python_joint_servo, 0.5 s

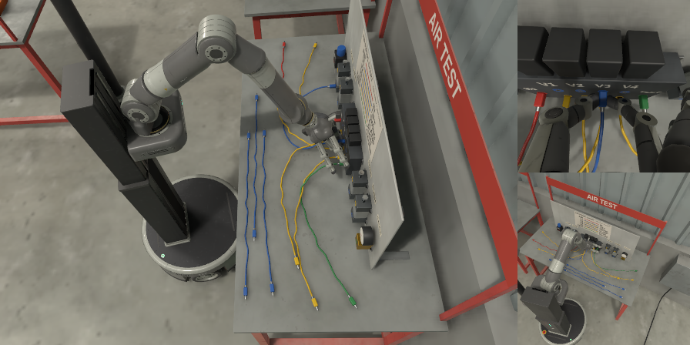R joints 16 44 5 110 18 -18 80, 726 -141 106, 63 -15 -77, -24 -97 0, 7, tips 0 -18 175, 30 126 155, 0 12 177, -30 127 155. Torso joints 871. Base. Camera 342 -923 1368, 3 50 -87, 97 -21 -8
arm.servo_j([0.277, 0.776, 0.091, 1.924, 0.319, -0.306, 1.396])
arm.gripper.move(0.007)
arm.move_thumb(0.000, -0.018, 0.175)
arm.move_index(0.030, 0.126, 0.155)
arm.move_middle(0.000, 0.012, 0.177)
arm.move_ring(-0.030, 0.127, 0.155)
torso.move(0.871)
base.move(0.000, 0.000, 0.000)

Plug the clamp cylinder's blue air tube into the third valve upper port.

arm.servo_j([0.278, 0.774, 0.093, 1.926, 0.320, -0.312, 1.398])
arm.gripper.move(0.012)
arm.move_thumb(0.000, -0.022, 0.175)
arm.move_index(0.030, 0.126, 0.156)
arm.move_middle(0.000, 0.014, 0.177)
arm.move_ring(-0.030, 0.126, 0.155)
